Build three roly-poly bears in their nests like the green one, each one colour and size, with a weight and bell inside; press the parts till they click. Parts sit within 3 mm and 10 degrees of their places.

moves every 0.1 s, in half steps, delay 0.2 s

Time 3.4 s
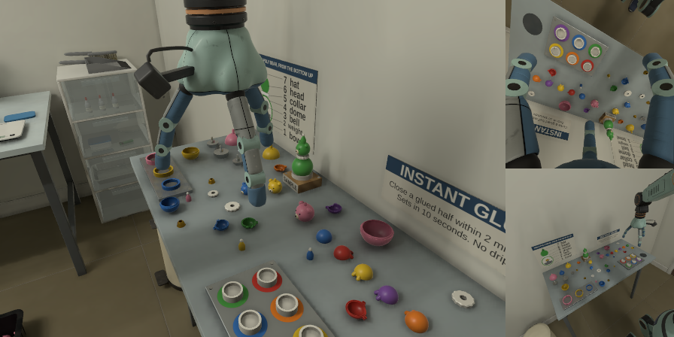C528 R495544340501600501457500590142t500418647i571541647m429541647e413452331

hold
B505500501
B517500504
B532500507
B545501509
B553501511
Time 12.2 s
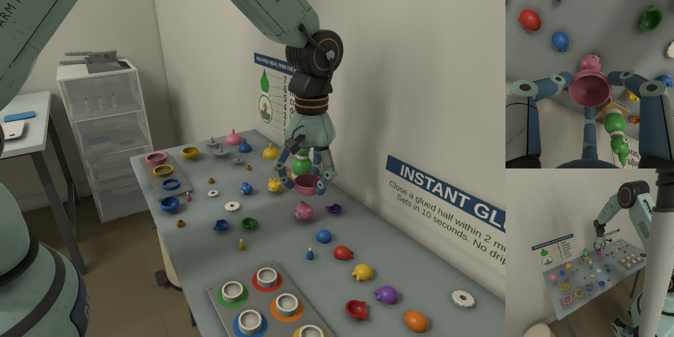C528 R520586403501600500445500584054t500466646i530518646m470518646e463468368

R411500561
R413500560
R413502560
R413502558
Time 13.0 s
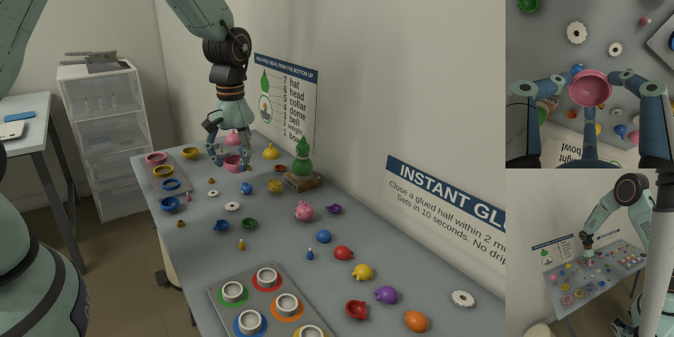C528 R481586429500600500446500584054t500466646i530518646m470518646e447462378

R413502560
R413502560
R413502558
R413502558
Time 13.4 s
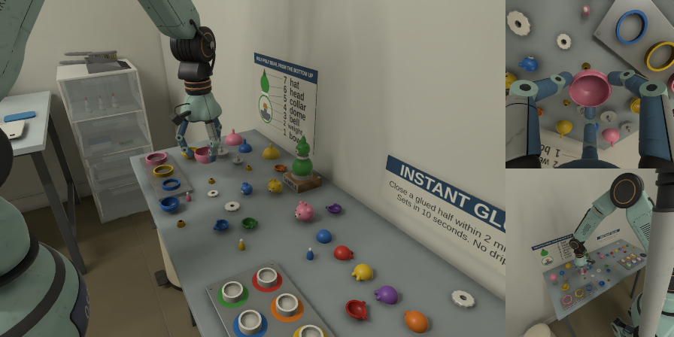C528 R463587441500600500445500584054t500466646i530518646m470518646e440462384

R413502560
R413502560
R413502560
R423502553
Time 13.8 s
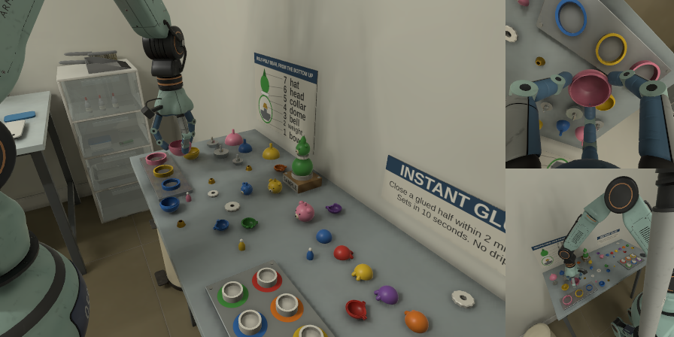C528 R442587456500600500445500584054t500466646i530518646m470518646e433465392

R433502544
R454502531
R472500520
R487500510500500500500
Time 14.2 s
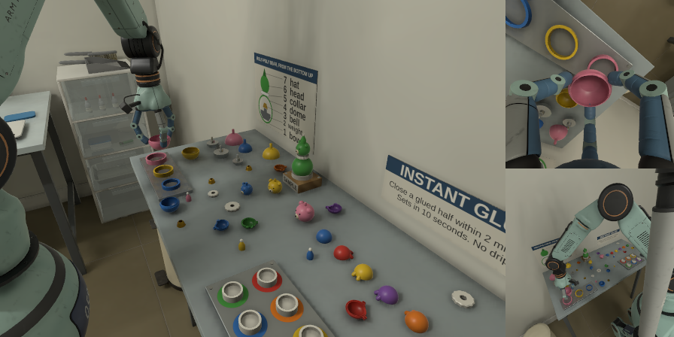C528 R429588464500600500445500584054t500466646i530518646m470518646e427468398

hold
R500500500
hold
R500502500
R498510498
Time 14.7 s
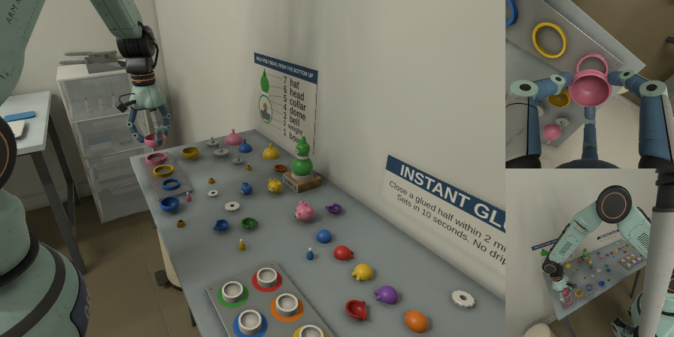C528 R428588465500600500445500584054t500466646i530518646m470518646e426468399

R494518497
R492522497m513491496
R494522499
R496524499
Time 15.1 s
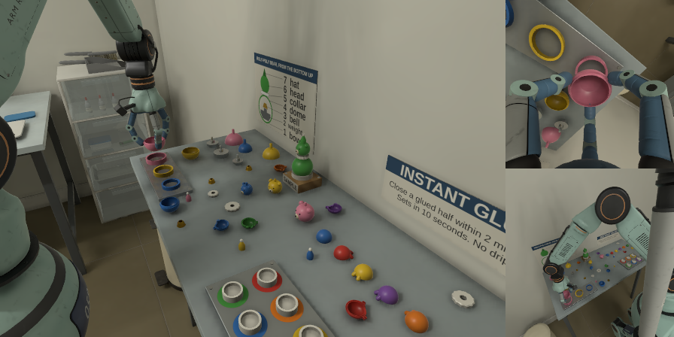C528 R426591464500600500445500584054t500466646i530518646m470518646e426469400

R498524498
R500520500
R500516500
R500512500
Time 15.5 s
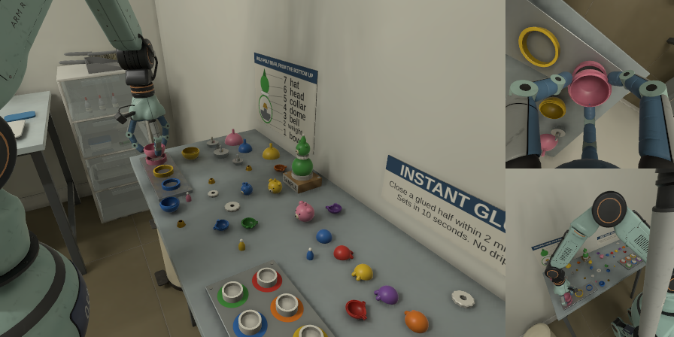C528 R426596464500600500445500584054t500465646i530518646m469517646e426472403

R500510500
R500506500
hold
hold
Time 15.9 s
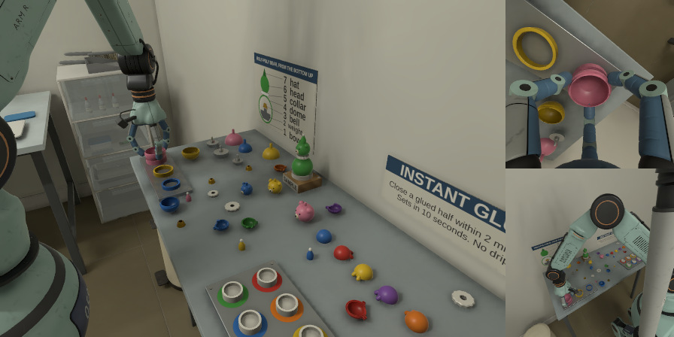C528 R426598464500600500445500584055t500465646i530518646m469517646e426473404

Rt500505499i494496499m507496498
R500500500t500501500i500500501m501500500
Rt500498500i502501500m498501500
R500500500t500496500i503502500m497502500
R500498500t500494500i505503500m495503500
R500496500t500495500
R500490500
R500484500t500499500i501500500m500501500
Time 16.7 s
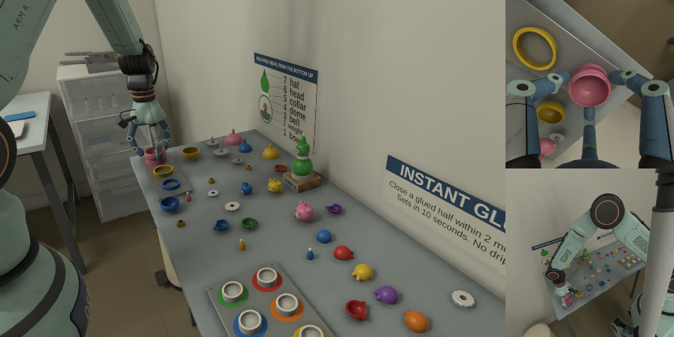C528 R426597464500600500445500584064t500460647i534520646m465520646e426472403

R500478502
R504476501t500501500
R517478504
R534482509500504500500
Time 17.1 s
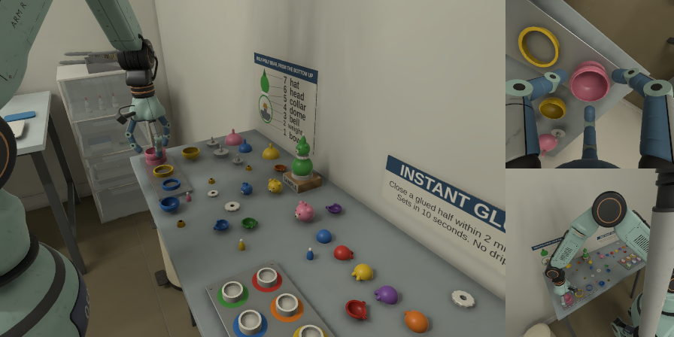C528 R426594464500600500445500584068t500458646i536521647m464521646e426470401

R557490516500506500500
R573496520500508500500
R576504522500508500500
R569510521500508500500
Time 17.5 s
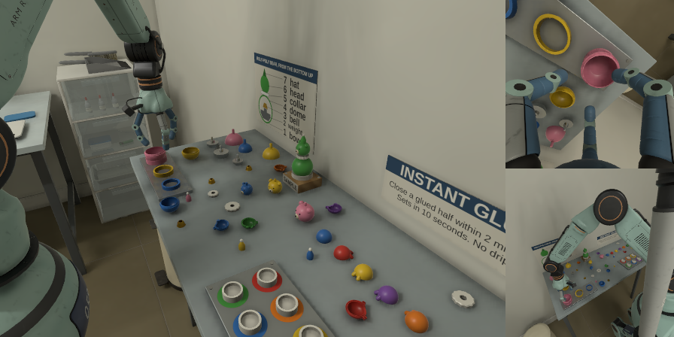C528 R435590467500600500448500585067t500459646i536521647m464521646e431472401

R552518513
R531522508500504498500
R515522504
R504518501
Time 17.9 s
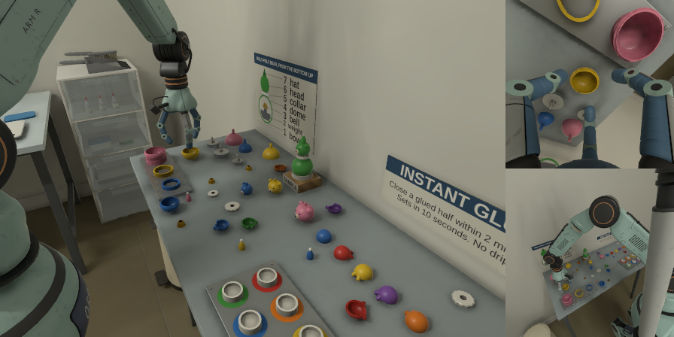C528 R449593471499600500452500588067t500459646i536520647m464521646e436477404

hold
hold
hold
R498504500
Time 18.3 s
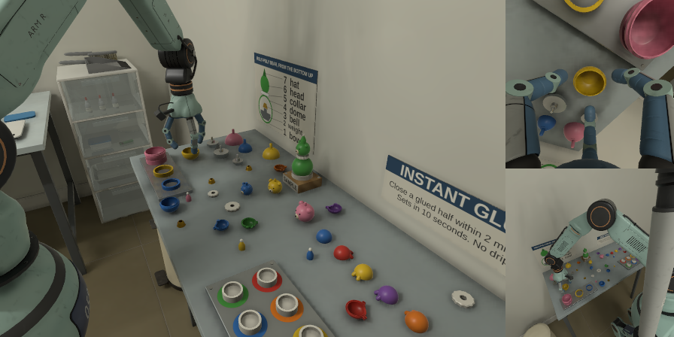C528 R450596471500600500453500588067t500459646i536520647m464521646e436478405

R498510500
R498518500t500504499i495497499m505497499
R500522500t500505500i496498500m504498500
R500520500t500500501i499500500m500499500
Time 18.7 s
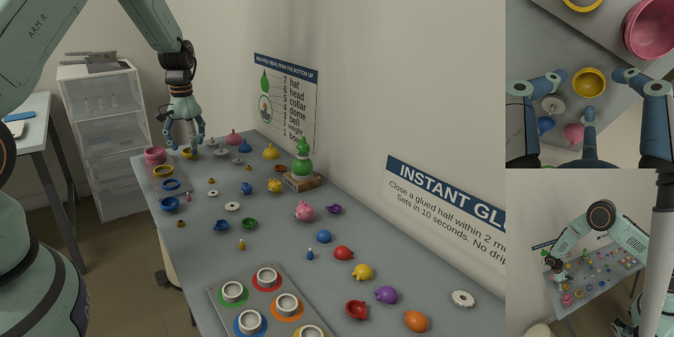C528 R450598471500600500453500588065t500460646i535520646m465521646e436479406

R500514500t500504500i495498500m504497500
Rt500501500i500500501m500500501
Rt500505499i494497499m506497499
R500500500t500505500i496497500m504498500
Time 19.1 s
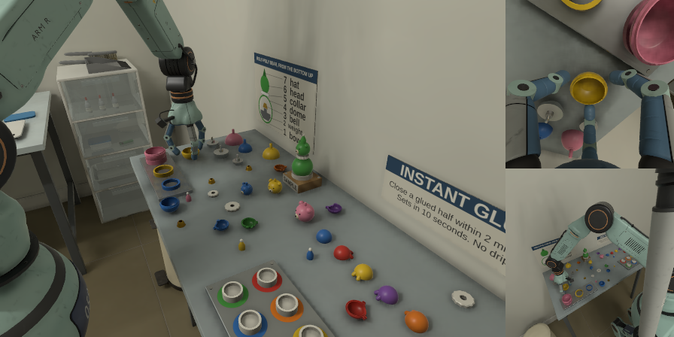C528 R450601471500600500453500588057t500464646i531518647m468518646e437481407

hold
Rt500504501i497498501m503498501
Rt500501500i499500500m501500500
Rt500505498i494497498m506496498
Rt500509497i489493496m511493496
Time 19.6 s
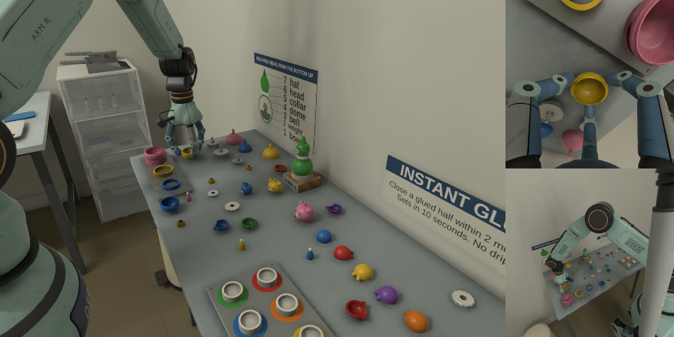C528 R450601471500600500453500588047t500468646i527516646m472516646e437481407

Rt500511497i486492495m514492495
Rt500510497i487492495m513492495
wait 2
R500492500
R500482500
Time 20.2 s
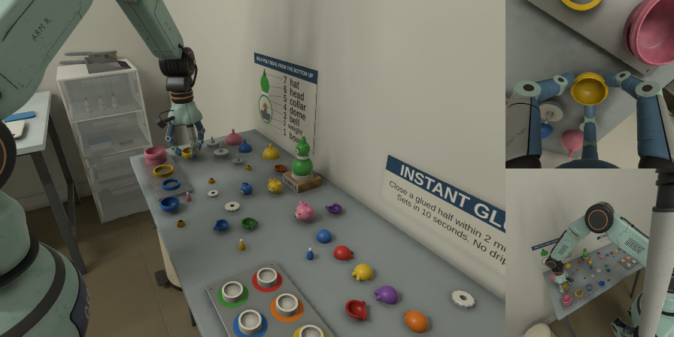C528 R450601471500600500453500588046t500469646i526515646m473516646e437481407

R499470496
R497462490
R487462476
R476466459
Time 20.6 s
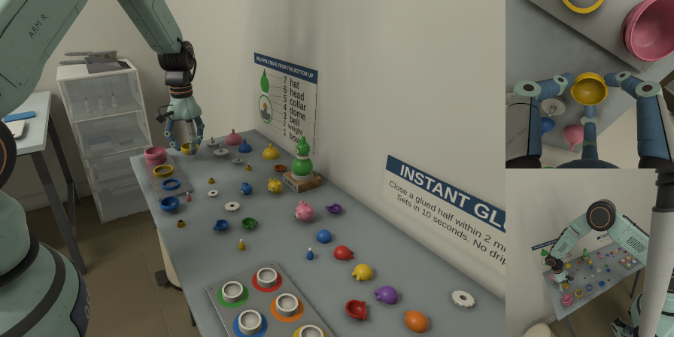C528 R449594469500600500453500588046t500469646i526515646m473516646e436477404

R465476438
R459484423
R459492423500500502500
R462496433
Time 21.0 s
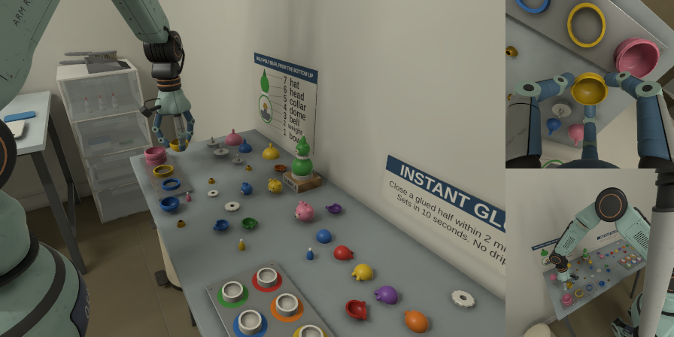C528 R442590457500600500453500588046t500469646i526515646m473516646e433467395

R473498451
R484498470
R492500487
R497500496
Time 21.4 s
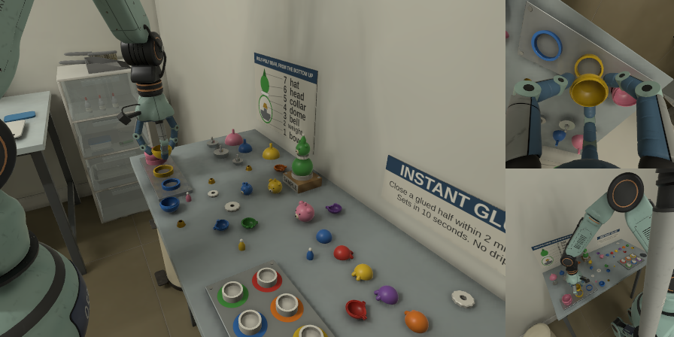C528 R436589446500600501453499588045t500469646i526515646m473515646e430461388

hold
hold
R500508500
R500518500
R498522500
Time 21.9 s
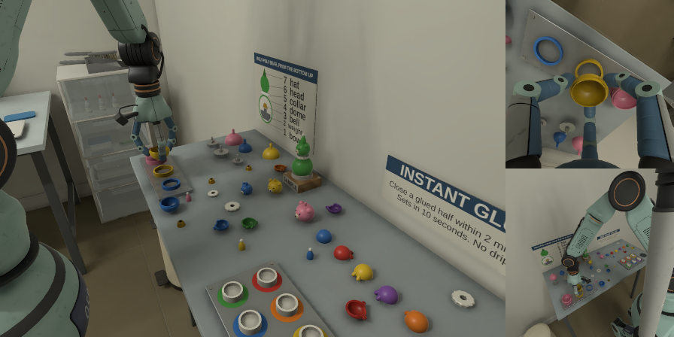C528 R436590446499600500453500588045t500469646i526514646m473515646e430462389

R498522500
R498522498
R500522498
R500520500i488494496m511492496
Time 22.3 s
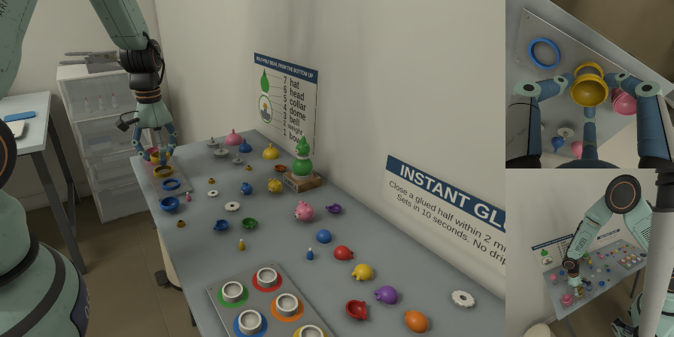C528 R436594446499600500453500588045t500469646i526514646m473515646e431464392

R500516500
R500512500
R500510500
R500506500
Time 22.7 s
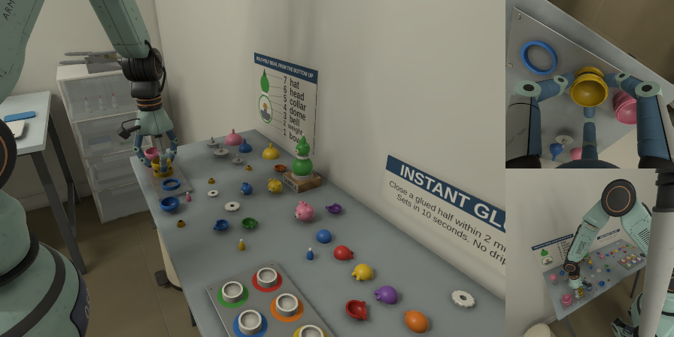C528 R436598445499600500453500588045t500469646i525515646m473515646e432466394

hold
hold
Rt500505498i495496498m506497498
Rt500501500i499500500m501500500
Rt500498500i502501500m498501500
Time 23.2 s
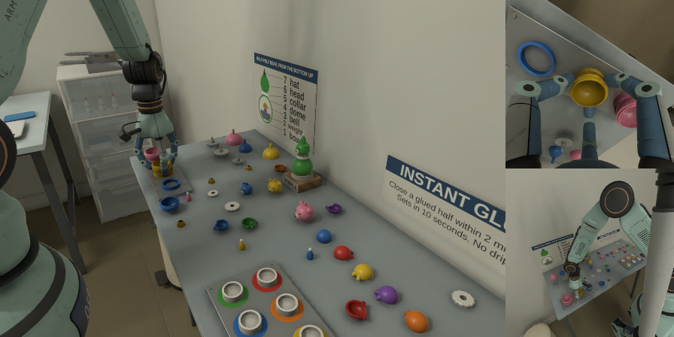C528 R436599445499600500453500588045t500469646i525515646m473515646e432466394

Rt500496500i503502500m496502500
Rt500494500i506504500m495503500
Ri506503500
hold
